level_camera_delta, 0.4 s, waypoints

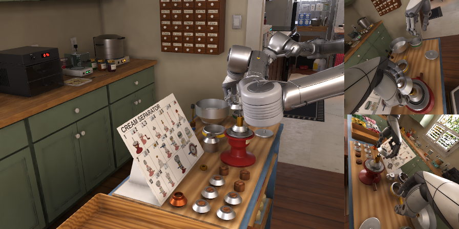R 386 413 1414, 0 100 0, -97 0 -26, 30, tips 15 28 134, 26 74 135, 7 74 136, -11 43 71. L 254 424 1200, 16 98 -12, 25 -16 -96, 52, tips 13 -16 134, 26 -85 135, 7 -85 135, -11 -46 61. Base. Camera 679, -1 35 93, 100 2 0

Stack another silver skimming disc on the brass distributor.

R500500499500500500501t500500500i500500500m500501499r500500499 L510541491496501497485t501477496i499512499m500510498r500501500 B500500500
